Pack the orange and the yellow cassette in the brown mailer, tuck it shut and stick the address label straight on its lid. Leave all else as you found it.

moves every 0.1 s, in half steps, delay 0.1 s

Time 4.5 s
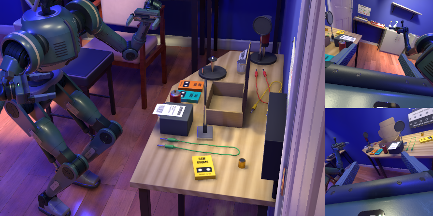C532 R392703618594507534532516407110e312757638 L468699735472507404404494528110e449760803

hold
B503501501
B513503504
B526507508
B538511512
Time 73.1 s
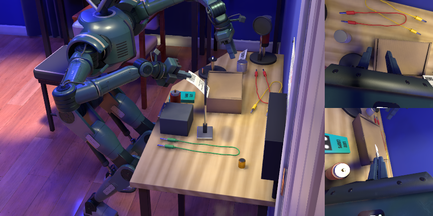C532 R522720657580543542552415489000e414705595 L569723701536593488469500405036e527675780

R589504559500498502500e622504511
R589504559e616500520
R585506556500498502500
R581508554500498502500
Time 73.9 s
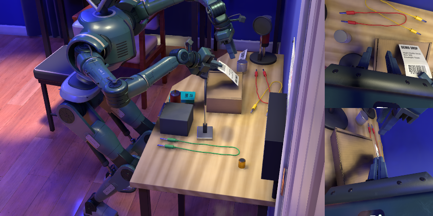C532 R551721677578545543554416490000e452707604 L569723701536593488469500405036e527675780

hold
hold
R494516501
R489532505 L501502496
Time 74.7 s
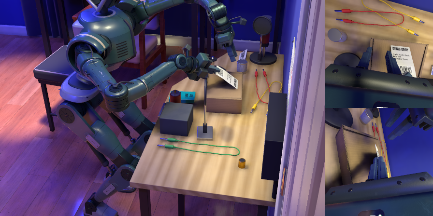C532 R547730679578544543553416490000e449712604 L569725693535593490473500404036e527676770

R486532502 L495530404502486502500
R488532502 L494534414500488502500
R490532503 L494540443500492502500
R492530501e494508499 L496544471
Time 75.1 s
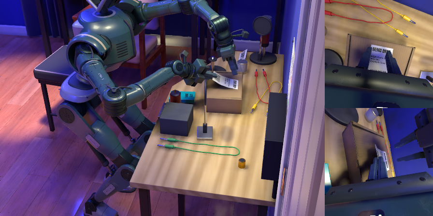C532 R545736679578544543553416490000e447716603 L567733676533594494481500402036e523682750

R496518501e496500497 L497544492500498500500
R500506500e498498498 L496542499
L496540501
L496536501
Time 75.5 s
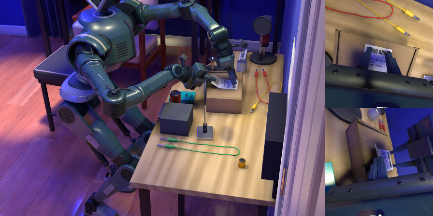C532 R544739679578544544553416490000e447716603 L566742674533594494482501402036e523686749

L498522500
L498514500
hold
hold
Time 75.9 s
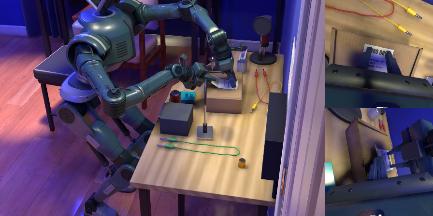C532 R544739679578545543553416490000e447716603 L566743674534594494482501402036e524687749

R500496500
R500492500502498500513
hold
hold
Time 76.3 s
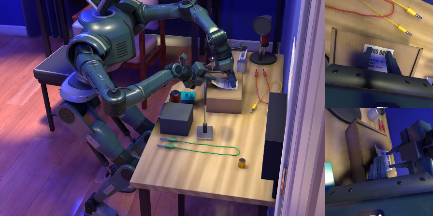C532 R544738679578544544553416490010e447715603 L566743674534594494482500402036e524687749

hold
R498498500
R487492506
R472482512500500500504
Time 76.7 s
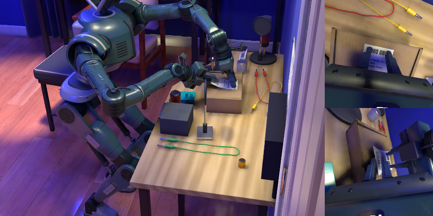C532 R543737680578544544553416490013e446715603 L566743674534594494482501402036e524687749

R458468508
R450452495500500500508 L498510500
R448438479 L496494501
R450432467500500502509 L488480502
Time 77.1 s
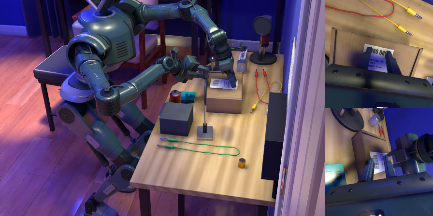C532 R533728679578544544553416490025e439711599 L566743675534594494482501402036e524687749

R451428461 L467476505
R449426461500500500508 L446488509
R451428461 L454508508
R457434464500500500504 L477520505
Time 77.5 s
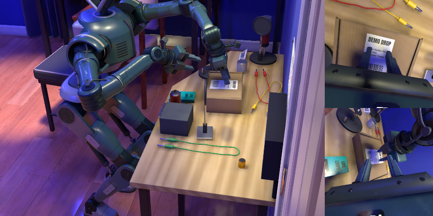C532 R522713671578545544554416490041e426703596 L557740676534594494482500402036e524683753

R464446471 L492524503
R473460478 L498520502
R486480488 L500510500
R497494495 L500506500
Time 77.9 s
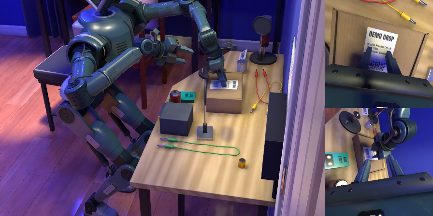C532 R516704666578545544554416490045e418701595 L556743676534594494482500402036e525684754

L498492502
L492478503
L469476506
L448488509
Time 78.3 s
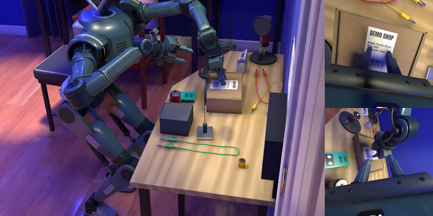C532 R516704666578545544554416490045e418701595 L554740677534594494482500402036e524682755

L454508508e499484510
L475520505
L492526503
L498522500
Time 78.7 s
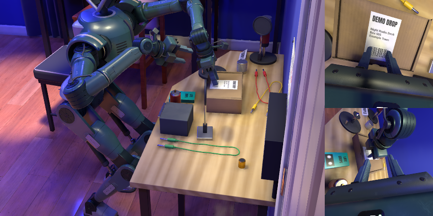C532 R516704666578545544554416490045e418701595 L547743678534594494481500402036e525680756

L500512500
L500506500
L498490500
L497468504
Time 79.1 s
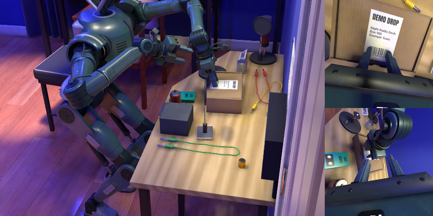C532 R516704666578545544554416490045e418701595 L547743678534594494482500402036e525680756

L496444518
L491432535500500500504
L486434555
L484440568500500500505
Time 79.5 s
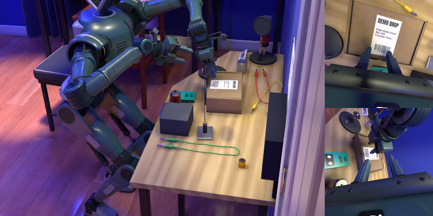C532 R516704666578545544554416490045e418701595 L545730685534594494482500402040e524674764

L485446575
L486450571
L488458557
L492470541
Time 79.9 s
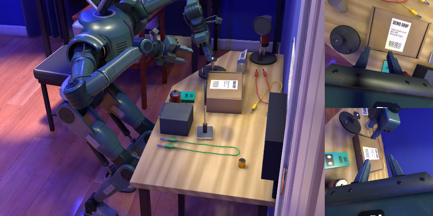C532 R516704666578545544554416490045e418701595 L543720699534594493482500402044e524668778

L497484522
hold
L500500500
hold
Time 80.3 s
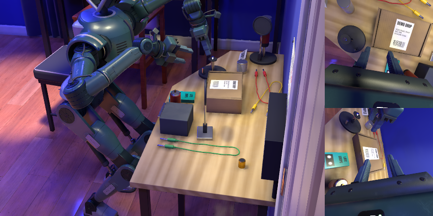C532 R516704666578545544554416490045e418701595 L542718702534594494482500402044e523667781

hold
hold
hold
hold
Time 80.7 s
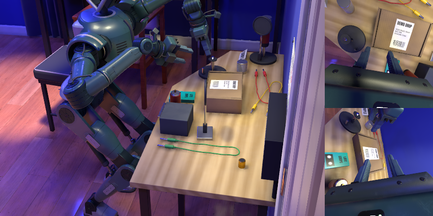C532 R516704666578545544554416490045e418701595 L542718702534594494482500402044e523667781

hold
hold
hold
hold
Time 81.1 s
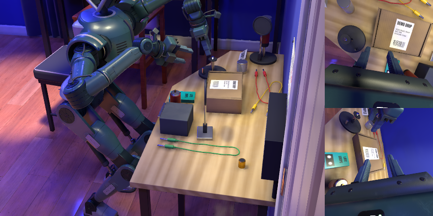C532 R516704666578545544554416490045e418701595 L542718702534594494482500402044e523667781

done
